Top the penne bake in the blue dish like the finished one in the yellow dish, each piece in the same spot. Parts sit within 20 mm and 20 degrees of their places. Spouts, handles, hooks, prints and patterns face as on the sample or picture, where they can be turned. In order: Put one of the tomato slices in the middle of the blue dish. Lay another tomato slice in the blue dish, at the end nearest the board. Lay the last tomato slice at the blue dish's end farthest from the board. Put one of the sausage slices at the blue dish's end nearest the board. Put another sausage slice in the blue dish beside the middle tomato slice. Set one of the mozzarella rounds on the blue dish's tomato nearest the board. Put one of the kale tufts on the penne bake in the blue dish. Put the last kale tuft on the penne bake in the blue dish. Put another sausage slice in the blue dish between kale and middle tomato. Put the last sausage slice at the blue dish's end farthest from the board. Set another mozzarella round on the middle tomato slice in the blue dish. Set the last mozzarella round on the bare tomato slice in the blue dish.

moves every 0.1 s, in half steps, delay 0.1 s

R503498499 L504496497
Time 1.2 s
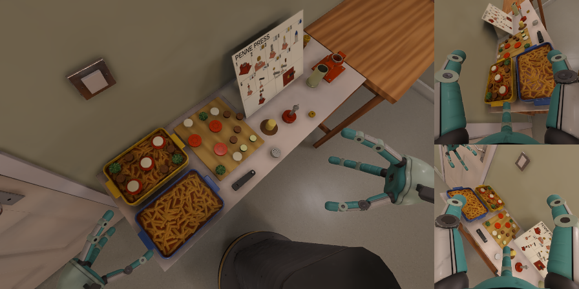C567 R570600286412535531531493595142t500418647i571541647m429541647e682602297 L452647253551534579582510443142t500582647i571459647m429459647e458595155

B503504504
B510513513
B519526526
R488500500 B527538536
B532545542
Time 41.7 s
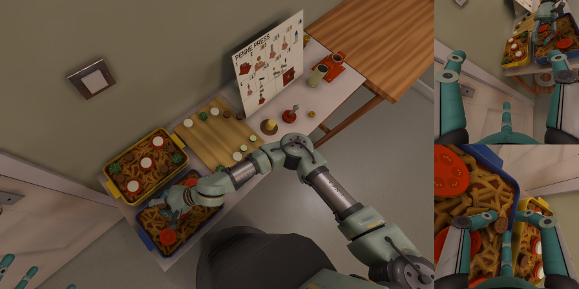C567 R465693277429570492455464581041t500472646i523513645m474516647e571646311 L408647232535534587591509459142t500582647i571459647m429459647e433594137

Rm498501500
Rm498501500
hold
Rm498500500
Rm498500500
Rt500498500
hold
Rm498500501
hold
R503492499t500499501
R503476499
R508462514500502500500
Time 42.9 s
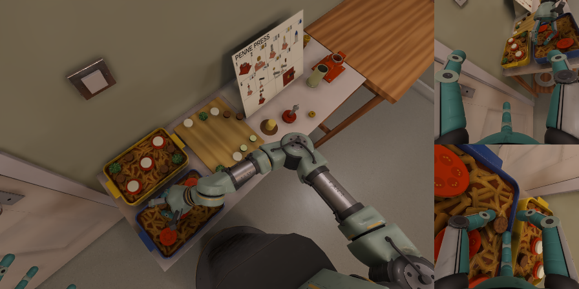C567 R466692277430570492455464582045t500469647i524514645m471516647e571646311 L408647232535534587591509459142t500582647i571459647m429459647e433594137

R520452539500504500500i501501501m501499500
R534458570500510500500t500494500i508504501m496503500
R547472595500514500500i508505501m496503499
R556486614500518500500i507504500
R559498620500520500500t500498500m499501499
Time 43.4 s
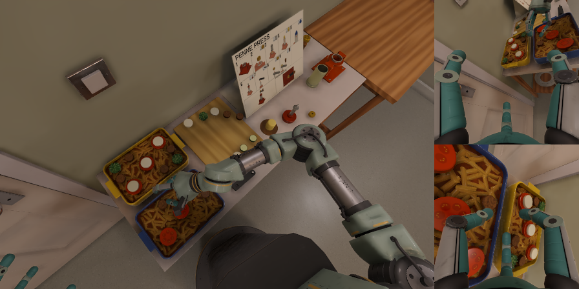C567 R473685292429571497461464585057t500463647i531518646m467519647e581639317 L408647232535534587591509459142t500582647i571459647m429459647e433594137

R561502621500522500500i502501500
R559506620500524500500
R559506620500524500500
R559506620500526500500
R561506621500526500500
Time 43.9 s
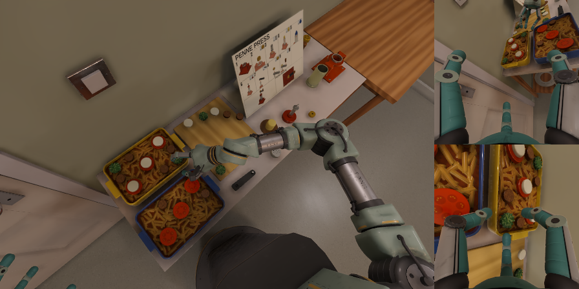C567 R485686319430571509476464590059t500463647i532519646m467519646e597638320 L408647232535534587591509459142t500582647i571459647m429459647e433595137

R561506621500526500500
R561506621500526500500
R559506620502526501500
R559506620502524501500
R558506622502524501500
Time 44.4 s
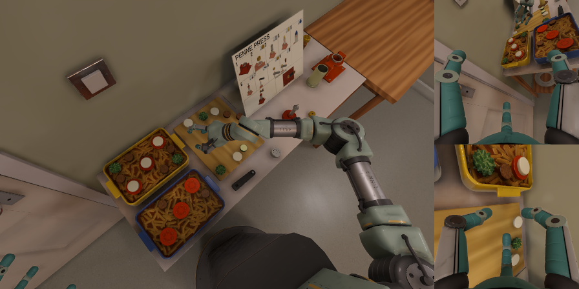C567 R498688345433571523494464593059t500463647i532519646m467519646e607638320 L408647232535534587591509459142t500582647i571459647m429459647e433595137

R558506622500522500500
R559508620500522500500
R555510611500520500500
R548512598500516500500
R538514576500510500500
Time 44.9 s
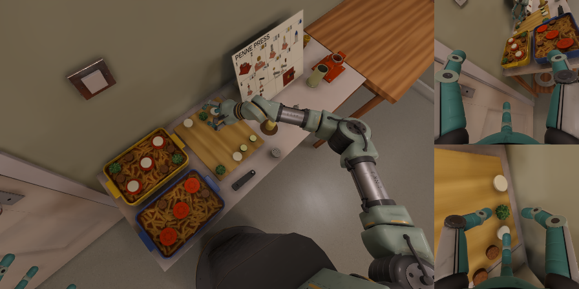C567 R510691371437571532508465593059t500463647i532519646m467519646e610638320 L408647232535534587591509459142t500582647i571459647m429459647e433595137

R527516554502506501500
R517512530
R509508512
hold
hold
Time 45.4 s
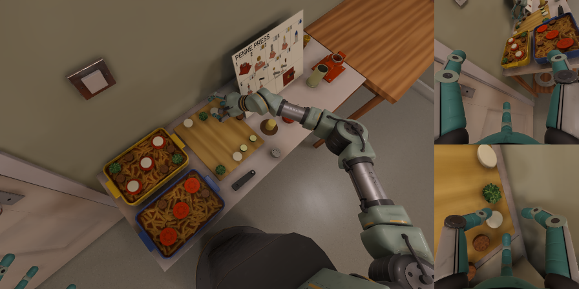C567 R514693379438570534511464593059t500463647i532519646m467519646e609639320 L408647232535534587591509459142t500582647i571459647m429459647e433595137

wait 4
R502496497
hold
hold
hold
R495514504
